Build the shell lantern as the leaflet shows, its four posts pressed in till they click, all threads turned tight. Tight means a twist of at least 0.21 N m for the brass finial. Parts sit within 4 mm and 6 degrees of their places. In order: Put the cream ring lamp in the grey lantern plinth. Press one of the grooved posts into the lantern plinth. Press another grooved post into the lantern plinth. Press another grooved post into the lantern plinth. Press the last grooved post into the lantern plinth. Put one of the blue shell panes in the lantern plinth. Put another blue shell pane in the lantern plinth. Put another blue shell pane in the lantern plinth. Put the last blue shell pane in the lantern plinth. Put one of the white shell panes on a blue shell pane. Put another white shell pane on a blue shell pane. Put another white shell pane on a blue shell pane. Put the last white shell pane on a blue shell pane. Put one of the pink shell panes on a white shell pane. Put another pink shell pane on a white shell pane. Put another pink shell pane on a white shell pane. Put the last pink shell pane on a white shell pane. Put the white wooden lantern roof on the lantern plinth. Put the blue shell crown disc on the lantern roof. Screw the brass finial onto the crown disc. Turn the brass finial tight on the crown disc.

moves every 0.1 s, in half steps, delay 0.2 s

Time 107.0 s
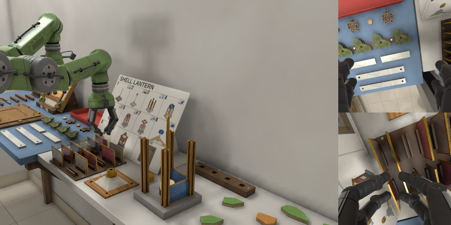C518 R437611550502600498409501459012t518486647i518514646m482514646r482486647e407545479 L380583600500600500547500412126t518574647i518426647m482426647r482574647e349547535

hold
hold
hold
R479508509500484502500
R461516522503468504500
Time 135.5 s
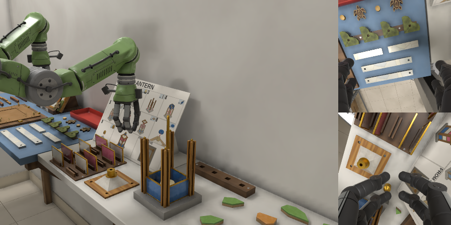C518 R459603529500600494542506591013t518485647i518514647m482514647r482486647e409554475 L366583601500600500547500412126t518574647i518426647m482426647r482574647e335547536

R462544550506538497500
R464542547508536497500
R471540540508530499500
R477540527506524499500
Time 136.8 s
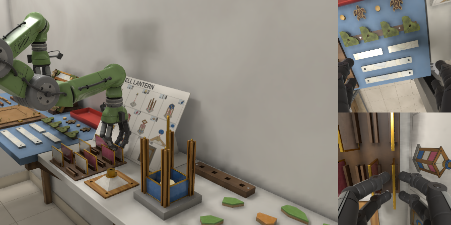C518 R449623545500600500574500568013t518486647i518514647m482514647r482486647e405557481 L366583601500600500547500412126t518574647i518426647m482426647r482574647e335547536

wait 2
R499498496
hold
Rt500503500i500497500m500497500r500503500
Rt500505500i500495500m500495500r500505500
Rt500505500i500495500m500495500r500505500
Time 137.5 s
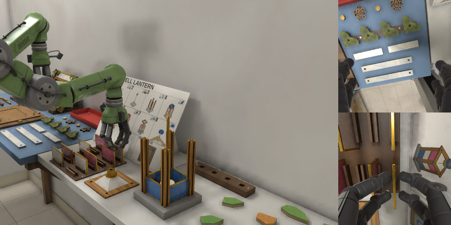C518 R449623545500600500574500568012t518486647i518514647m482514647r482487647e405557481 L366583602500600500547500412126t518574647i518426647m482426647r482574647e335547536

Rt500505500i500495500m500495500r500505500
Rt500505500i500495500m500495500r500505500
Rt500501500i500499500m500499500r500501500
Rt500504498i500494497m500494497r500506497
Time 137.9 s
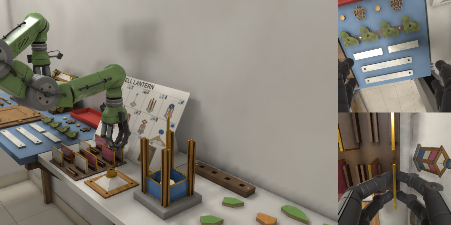C518 R449623545500600500574500568002t518491647i518510647m482509647r482491647e405557481 L366583602500600500547500412126t518574647i518426647m482426647r482574647e335547536

Rt500507496i500489494m500489494r500511494
R500496498t500510495i500486493m500486493r500514493
R500482498r500513494
R501468496
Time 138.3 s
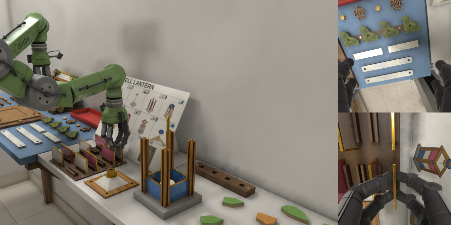C518 R449623545500600500574500568000t518492647i518508646m482508646r482492646e405557481 L366583602500600500547500412126t518574647i518426647m482426647r482574647e335547536

R507460489500496500500t500508496
R518456481500488500500
R534448467500478500500
R546442455500470500500
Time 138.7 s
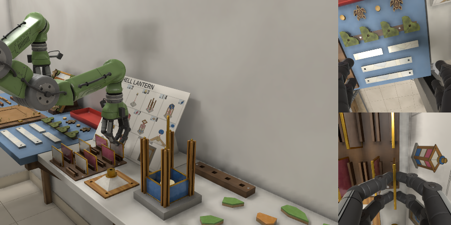C518 R450617543500600500572500569000t518493646i518508646m482508646r482492646e406557480 L366583602500600500547500412126t518574647i518426647m482426647r482574647e335547536

R557434446500464500500
R561432441500462500500
R561430441500462500500
R561430441498462500500
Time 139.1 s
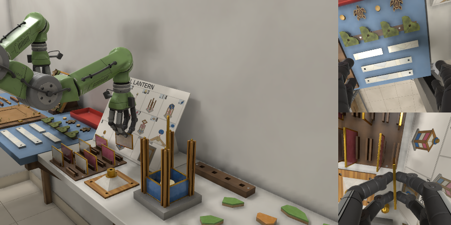C518 R460604534500600501555499584000t518493646i518508646m482508646r482492646e411554476 L366583601500600500547500412126t518574647i518426647m482426647r482574647e335547536

R561428443498460500500
R561430443498460500500
R561430441498460500500
R561428441500460498500
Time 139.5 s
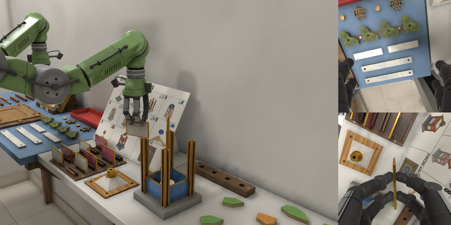C518 R475588521500600501526499597000t518493646i518508646m482508646r482492646e418547473 L366583601500600500547500412126t518574647i518426647m482426647r482574647e335547536

R561428441500460498500e538434485
R561430441500462500500e538426483
R560432439498462500500
R562436437498462500500
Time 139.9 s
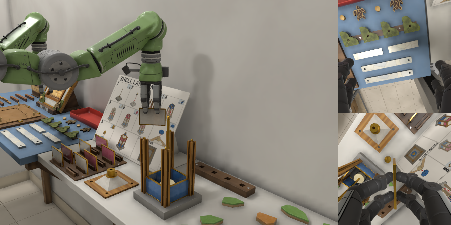C518 R488573509500600501497499600000t518493646i518508646m482508646r482492646e426534469 L366583601500600500547500412126t518574647i518426647m482426647r482574647e335547536

R563446429500462500500
R564458421500464500500
R561474413500470498500
R556488410500474498500
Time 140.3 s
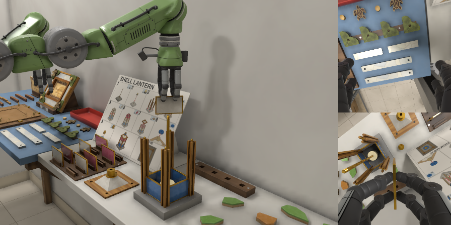C518 R500563497499600501473499596000t518493646i518508646m482508646r482492646e435521463 L366583601500600500547500412126t518574647i518426647m482426647r482574647e335547536

R543502415500476498500
R524512424500476498500
R493530434500472500500
R466544444500470500500
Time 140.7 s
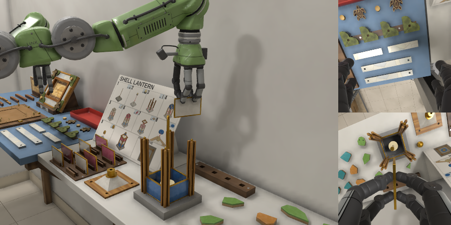C518 R512561479500600501455499589000t518493646i518508646m482508646r482492646e440519456 L366583601500600500547500412126t518574647i518426647m482426647r482574647e335547536

R456546458500472498500
R462538471500480498500
R476532485498488500500
R489528493
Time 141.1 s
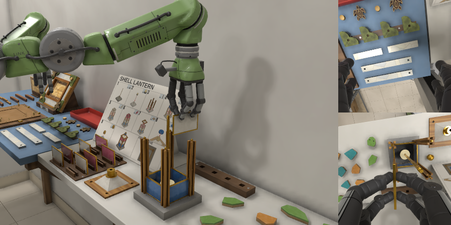C518 R505571468501600501437500578000t518493646i518508646m482508646r482492646e432528450 L366583601500600500547500412126t518574647i518426647m482426647r482574647e335547536

R498518498
hold
R498498500
hold
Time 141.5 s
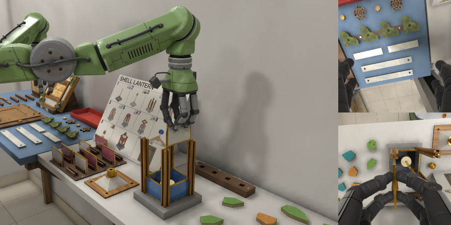C518 R504575467500600500435500576000t518493646i518508646m482508646r482492646e431530450 L366583601500600500547500412126t518574647i518426647m482426647r482574647e335547536

hold
hold
R498498500
hold
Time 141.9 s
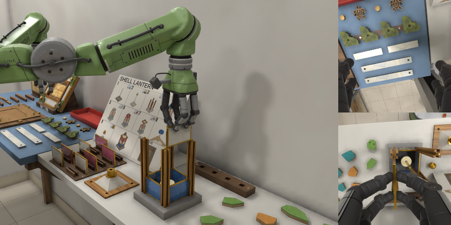C518 R504575467500600500436500576000t518493646i518508646m482508646r482492646e431530450 L366583601500600500547500412126t518574647i518426647m482426647r482574647e335547536

R498498500
R496498501
hold
hold
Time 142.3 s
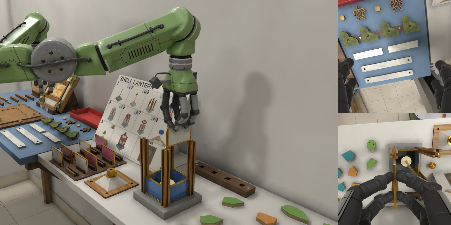C518 R504575467500600500436500576000t518493646i518508646m482508646r482492646e431530450 L366583601500600500547500412126t518574647i518426647m482426647r482574647e335547536

R497500496502500500500
R497504496502498498500
R497508496502498498500e495502497
R498510498
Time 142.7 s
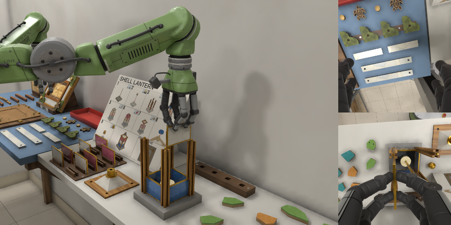C518 R504575467501600501435500576000t518493646i518508646m482508646r482492646e430531449 L366583601500600500547500412126t518574647i518426647m482426647r482574647e335547536

R498512498
R498512498
hold
hold
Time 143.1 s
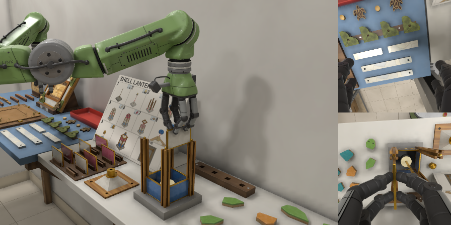C518 R504578467501600501435500576000t518493646i518508646m482508646r482492646e430532449 L366583601500600500547500412126t518574647i518426647m482426647r482574647e335547536

hold
R498528498502500502500
R498560498505500503500
R498584498509502507500
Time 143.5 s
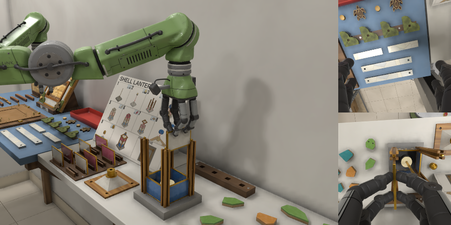C518 R504580467501600502435499576000t518493646i518508646m482508646r482492646e430533449 L366583601500600500547500412126t518574647i518426647m482426647r482574647e335547536

R499586496511500509500
R499578496509500507500
R498560498506500503500
R496542501
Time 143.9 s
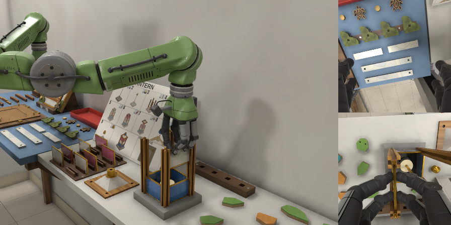C518 R504598467495600508435491576000t518493646i518508646m482508646r482492646e431540447 L366583601500600500547500412126t518574647i518426647m482426647r482574647e335547536

R496526501
R496512501
hold
hold
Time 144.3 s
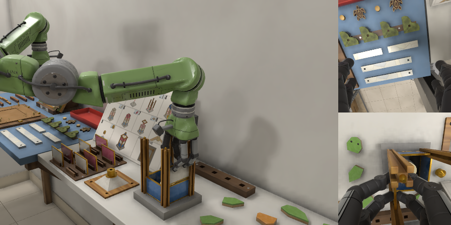C518 R504605467494599509435489576000t518493646i518508646m482508646r482492646e431543447 L366583601500600500547500412126t518574647i518426647m482426647r482574647e335547536

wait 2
Rt500506497i500491496m500490496r500510496
Rt500502499i500497499m500497499r500503499
Rt500499500i500501500m500501500r500499500
Rt500499500i500501500m500501500r500499500
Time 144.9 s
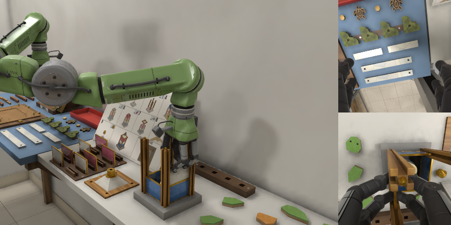C518 R504605467495599509435490576002t518492646i518509647m482509647r482491647e431543447 L366583601500600500547500412126t518574647i518426647m482426647r482574647e335547536

Rt500498500i500502500m500502500r500498500
Rt500498500i500502500m500502500r500498500
Rt500496500i500504500m500504500r500496500
Ri500503500
hold
Rt500499500i500501500
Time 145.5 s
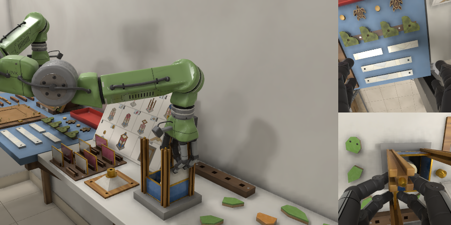C518 R504605467494599509435489576009t518488646i518512647m482512647r482488647e431543447 L366583601500600500547500412126t518574647i518426647m482426647r482574647e335547536

R498494498r500499500
R500476498
R503458495
R509444489
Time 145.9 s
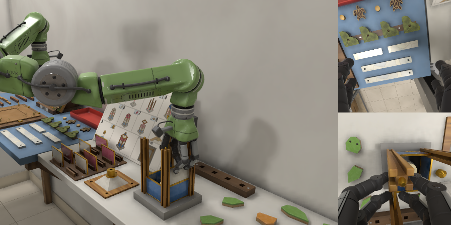C518 R504603467494599509435489576012t518486646i518514647m482514647r482486647e431542447 L366583601500600500547500412126t518574647i518426647m482426647r482574647e335547536

R510440483
R510436483500504500500
R508434487498510500500
R501424494498520500500
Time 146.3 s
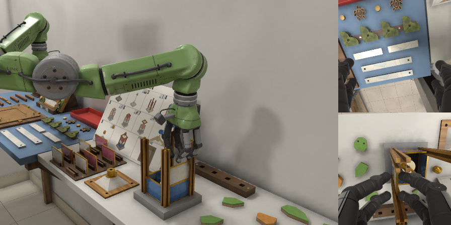C518 R506591464495599509436490576012t518486646i518514647m482514647r482486647e433537446 L366583601500600500547500412126t518574647i518426647m482426647r482574647e335547536

R492414501498528498500
R476418513498530498500
R459428526498528500500
R442442536498526502500e461470513
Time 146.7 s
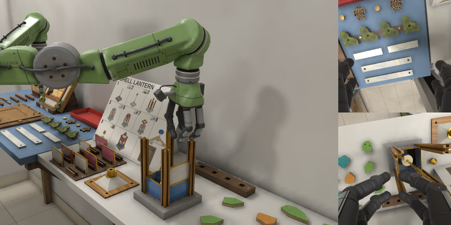C518 R506576464497600509448491585012t518486646i518514647m482514647r482486647e432530446 L366583601500600500547500412126t518574647i518426647m482426647r482574647e335547536

R433456543498526502500e450468515
R430478546498526502500e445484513
R432500546498526502500e447506513
R430524546498530502500
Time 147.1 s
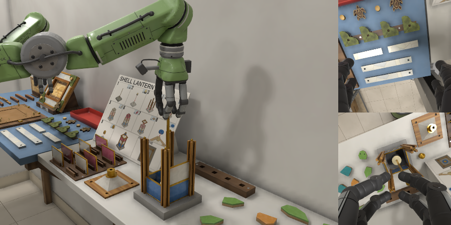C518 R493565473499600508468492595012t518486646i518514647m482514647r482486647e422526449 L366583601500600500547500412126t518574647i518426647m482426647r482574647e335547536

R426542548498532502500
R424554549498534502500
R424558549498536502500
R422560549498536502500
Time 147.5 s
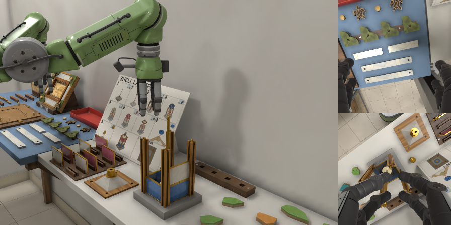C518 R478573483501600506491494599012t518486646i518514647m482514647r482486647e410535451 L366583601500600500547500412126t518574647i518426647m482426647r482574647e335547536

R422560551498536502500
R422560551498536502500
R422560549498536502500
R422560549498536502500
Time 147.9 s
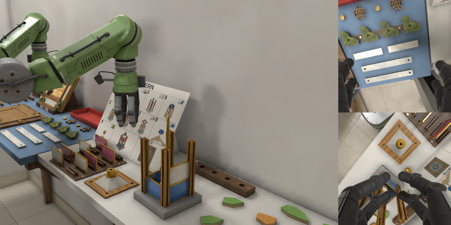C518 R463584493501600505514495599012t518486646i518514647m482514647r482486647e399547452 L366583601500600500547500412126t518574647i518426647m482426647r482574647e335547536

R422560549498538502500
R424560551500538502500
R424560551500536502500
R424558549498536502500e474530502
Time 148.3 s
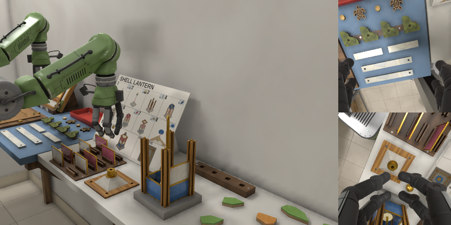C518 R445598505501600502543498590012t518486646i518514647m482514647r482486647e391558452 L366583601500600500547500412126t518574647i518426647m482426647r482574647e335547536

R424558549498536502500
R428556546500536500500
R435550541500532500500
R451544529500522502500
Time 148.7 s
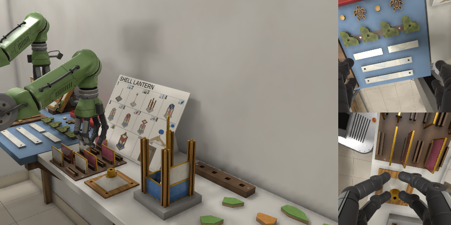C518 R431610514501600500562499578012t518486646i518514647m482514647r482486647e386564453 L366583601500600500547500412126t518574647i518426647m482426647r482574647e335547536

R472540518500514502500
R487538508
R496534501502502500500
R499520496
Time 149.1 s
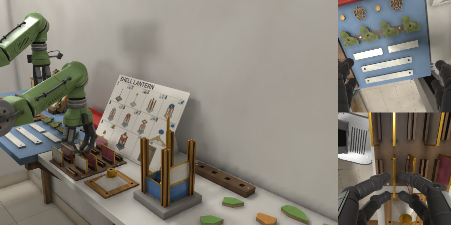C518 R422619520500600499573500568012t518486646i518514647m482514647r482486647e385567454 L366583602500600500547500412126t518574647i518426647m482426647r482574647e335547536

hold
hold
hold
hold
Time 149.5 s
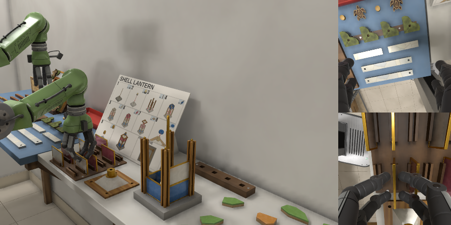C518 R422623520501600500574500568012t518486646i518514647m482514647r482486647e385568453 L366583601500600500547500412126t518574647i518426647m482426647r482574647e335547536

hold
R502500498
R501500496
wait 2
R500500498
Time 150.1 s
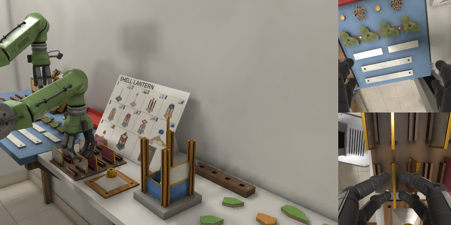C518 R422623520501600500574500568012t518486646i518514647m482514647r482486647e385568453 L366583601500600500547500412126t518574647i518426647m482426647r482574647e335547536

hold
Rt500504500i500495500m500494500r500505500
hold
Rt500504500i500495500m500494500r500505500
Rt500504500i500495500m500494500r500505500
Rt500505500i500495500m500499499r500501500
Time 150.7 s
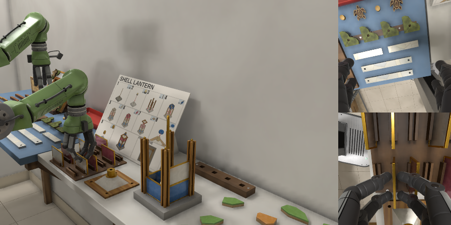C518 R423623520500600500574500568005t518490646i518510647m482509647r482490647e385568453 L366583601500600500547500412126t518574647i518426647m482426647r482574647e335547536

Rt500502499i500497498m500496498r500504498
Rt500504497i500492495m500490495r500509495
Rt500508495i500487493m500485493r500514493
R500490498i500487494
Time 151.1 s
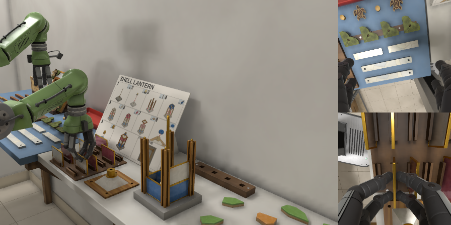C518 R423623520501600500574500568002t518491647i518509647m482508647r482491647e385568453 L366583601500600500547500412126t518574647i518426647m482426647r482574647e335547536

R498476498
R501468496
R509464493
R524460487
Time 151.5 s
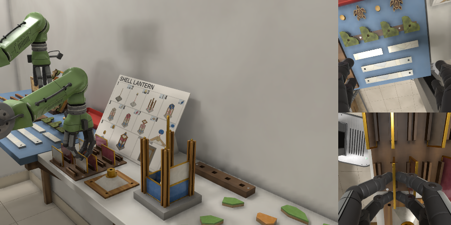C518 R422620520501600500573500568000t518492646i518507646m482507646r482492646e385567453 L366583602500600500547500412126t518574647i518426647m482426647r482574647e335547536

R542456480500502500500
R559450472
R570442466
R576438463
